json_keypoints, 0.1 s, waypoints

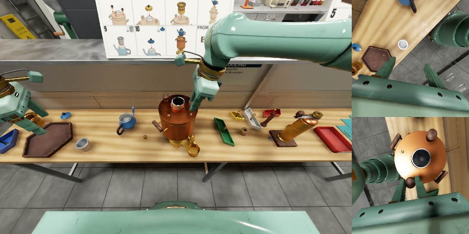R 441 -61 302, 0 24 -97, 100 0 -1, 25. L 378 449 283, -1 0 -100, -86 -50 1, 75. Base. Head 0 52. Camera 148 0 600, 62 0 -78, 0 -100 0
{"right": {"points": [441.9, -88.9, 418.7, 418.9, -60.7, 302.2, 463.6, -60.8, 302.0]}, "left": {"points": [379.6, 449.3, 403.2, 337.3, 425.3, 283.6, 419.6, 473.1, 282.7]}, "base": [0.0, 0.0, 0.000], "head": [-0.001, 0.901]}

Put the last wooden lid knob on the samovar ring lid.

{"right": {"points": [440.3, -89.5, 408.0, 430.3, -60.6, 291.5, 450.7, -60.8, 291.5]}, "left": {"points": [379.5, 448.5, 403.2, 337.0, 424.5, 283.7, 419.4, 472.2, 282.7]}, "base": [0.2, -0.1, 0.000], "head": [0.003, 0.900]}
